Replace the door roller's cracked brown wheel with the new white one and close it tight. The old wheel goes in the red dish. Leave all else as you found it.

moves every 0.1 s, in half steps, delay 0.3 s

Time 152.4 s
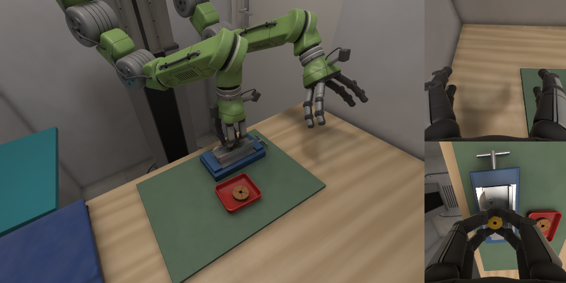C541 R504602368500600500544500410000t519493646i518507646m482506646r482492645e439559405 L576586370535570438413500451126t518582642i518418642m482418642r482582642e501558462

R496500500500372500500i500501500m500501500r500499500
R498500500500372500500t500501500i500499500r500501500
R498500502500374500500
R498498502500374500500
R498498502500374500500
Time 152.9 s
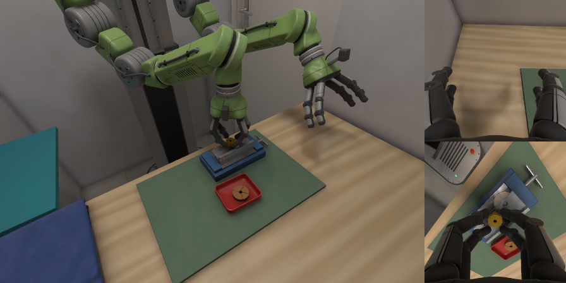C541 R504601368500600500599500486016t518484646i518516646m482515646r482484646e439557405 L576586370535570438413500451126t518582642i518418642m482418642r482582642e501558462

R498498500500374500500
R496500502500374500500
R496500500500374500500
R498498500500372500500
R498498500500372500500
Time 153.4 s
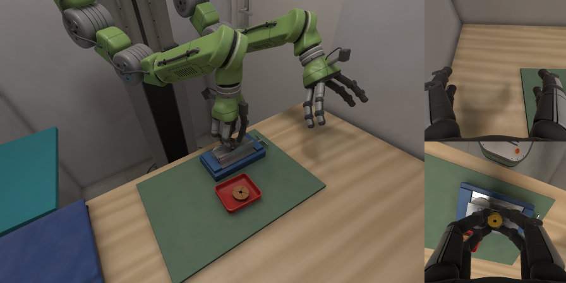C541 R504601368500600500557500582014t518485647i518515647m482515646r482486646e439555406 L576586370535570438413500451126t518582642i518418642m482418642r482582642e501558462

R498498502500374498500
R498498502500374498500
R498498502500374500500
R498498500500372500500
R498500502500372500500
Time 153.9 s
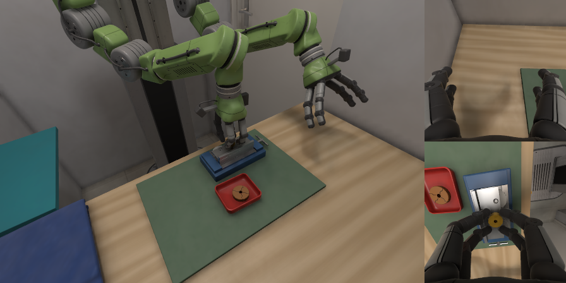C541 R504601368500600500451500587014t518485647i518515647m482515646r482485647e438552406 L576586370535570438413500451126t518582642i518418642m482418642r482582642e501558462

R498500500500374498500t500502500i500497500m500498500r500503500
R498504500500374498500t500503501i500495500m500496500r500505500
R496508500500382500500t500504500i500495500m500496500
R496508502500426500500t500503501i500495500m500495500r500505500
R498502502500482500500t500504500i500495500m500495500r500501500
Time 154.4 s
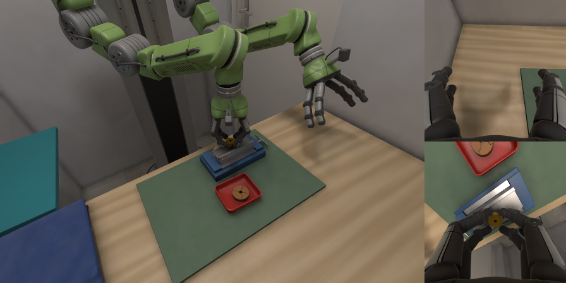C541 R504601368500600500400500494012t519487646i518514647m482515646r482486647e438548406 L576586370535570438413500451126t518582642i518418642m482418642r482582642e501558462

R498500502500548500500t500504500i500495500m500501500
R498500502500596500500t500501500i500498499m500498499r500503499
R498500502500620500500t500505498i500493497m500492497r500509497
R498500502500624500500t500508496i500489494m500487494r500514494
R496500500500626500500t501506497i500491496m500490496r500510496
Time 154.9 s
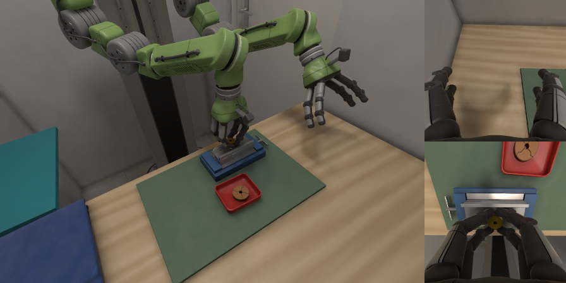C541 R504602368500600500411500454000t519492647i518508647m482510647r482490647e438547406 L576586370535570438413500451126t518582642i518418642m482418642r482582642e501558462

R498498502500626500500t500506497i500491496
R498498502500626500500t500507497i500490496m500490496r500510496
R498498502500626500500i500489495m500489495r500511495
R498498502500626500500t500508496i500488494m500488495r500512494
R498498502500626500500
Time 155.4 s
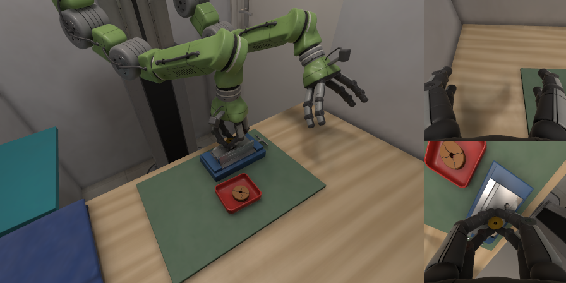C541 R504602368500600500418500557000t519494646i518506646m482508646r482493646e438551406 L576586370535570438413500451126t518582642i518418642m482418642r482582642e501558462

R498498502500626500500
R498498500500626500500
R498498500500624500500r500512495
R498498500500624500500
R498498500500626500500
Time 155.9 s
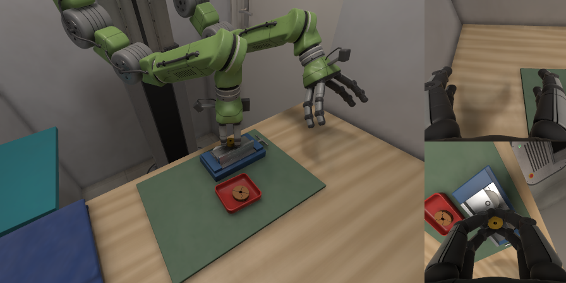C541 R504602368500600500514500599000t519494646i518506646m482507646r482494646e438554406 L576586370535570438413500451126t518582642i518418642m482418642r482582642e501558462

R498498502500626500500
R498498500500626500500
R498498500500626500500
R498498500500624500500
R498498502500624500500
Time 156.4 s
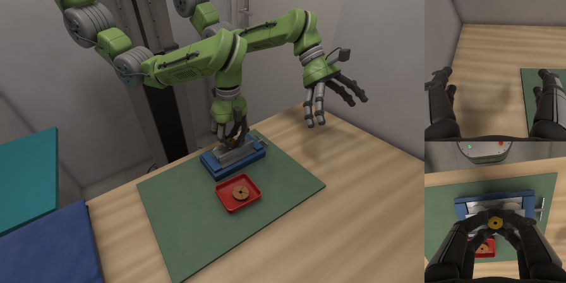C541 R504602368500600500595500532000t519494646i518506646m482507646r482494646e439557406 L576586370535570438413500451126t518582642i518418642m482418642r482582642e501558462

R498498502500626500500
R498498502500618500500
R498498500500580500500t499504498i500493497m500493497r500507497
R498498502500536500500t499497499i500502499m500501499r500498499
R496498502500510498500t499492501i500509501m500507501r500492501
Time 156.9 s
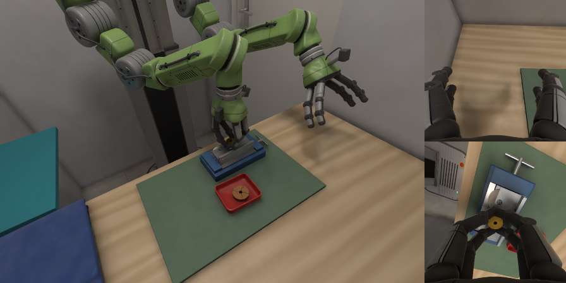C541 R504602368500600500572500430000t519494646i518506646m482507646r482494646e439559405 L576586370535570438413500451126t518582642i518418642m482418642r482582642e501558462

Rt500492501i500510501m500507501r500491501
Rt500493501i500510501m500507501r500491501
Rt500498500i500505500m500503500r500496500
R498498500500492500500i500501500m500501500r500499500
R498492500500450500500i500499500
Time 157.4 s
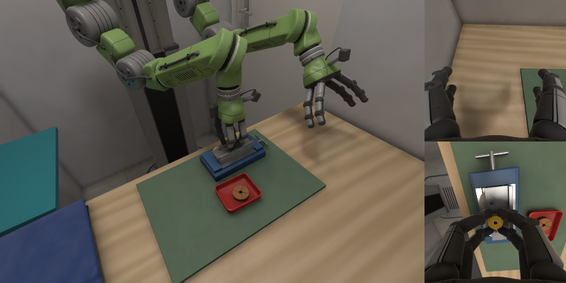C541 R504602368500600500542500409009t518487647i518512646m482512646r482488646e439559405 L576586370535570438413500451126t518582642i518418642m482418642r482582642e501558462

R498488500500404500500r500501500
R498490502500380500500
R498494502500374500500
R498498502500372500500
R498500500500374500500
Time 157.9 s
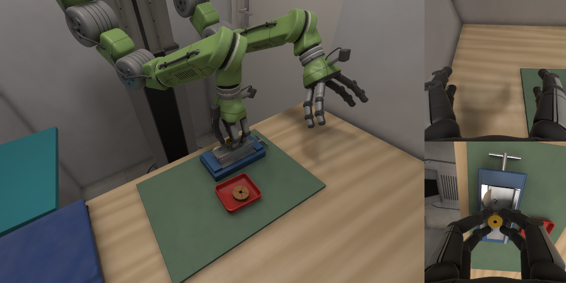C541 R504601368500600500569500428015t518485647i518516646m482515647r482484647e439558405 L576586370535570438413500451126t518582642i518418642m482418642r482582642e501558462

R498500500500374500500
R496500500500374500500e498484502 Le502502498
R498498502500374500500
R498498502500374500500
R498498502500374500500
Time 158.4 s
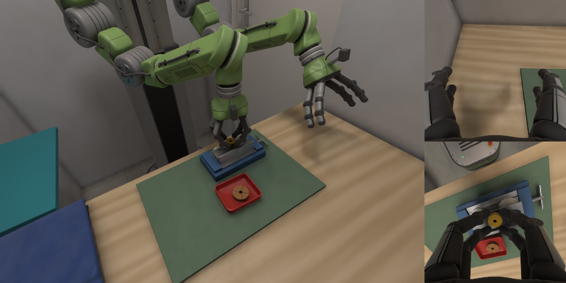C541 R504601368500600500595500530014t518485647i518515646m482515646r482485647e439556405 L576586370535570438413500451126t518582642i518418642m482418642r482582642e501558462

R498498500500374498500
R498498500500372498500
R496500500500372500500
R498498502500374500500
R498498502500374500500
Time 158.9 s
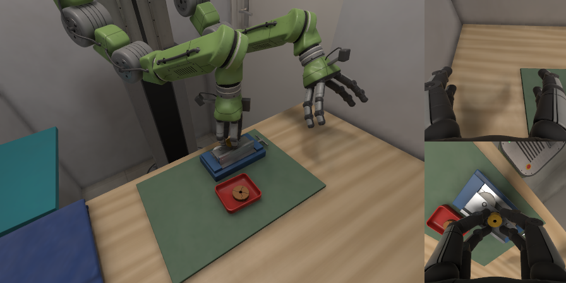C541 R504601368500600500516500599014t518485647i518515646m482515647r482485646e439553406 L576586370535570438413500451126t518582642i518418642m482418642r482582642e501559462

R498498502500374500500
R498498500500374500500
R498498500500374498500
R496500500500374498500t500502500i500498500m500497500r500503500
R496506502500374500500t500504500i500496500m500495500r500505500
